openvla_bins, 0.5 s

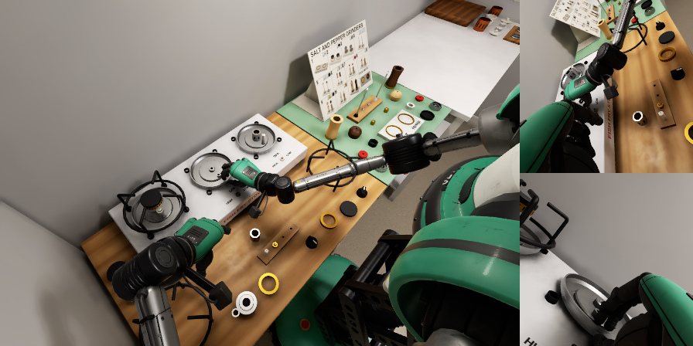R -103 20 848, -48 20 85, -66 -72 -21, 9, tips 15 36 123, 23 60 125, 7 60 125, -10 42 57, -22 41 52. L -97 173 547, -2 59 81, -42 73 -54, 72, tips 15 12 123, 15 -105 124, 6 -44 74, -10 -40 66, -21 -39 60. Base. Camera 790, 2 -59 -81

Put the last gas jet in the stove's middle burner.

178 106 102 143 128 58 109 128 118 128 129 140 129 128 139 128 128 127 132 129 126 132 148 130 155 129 114 107 127 128 116 129 128 145 129 128 128 128 128 128 128 128 128 128 128 128 128
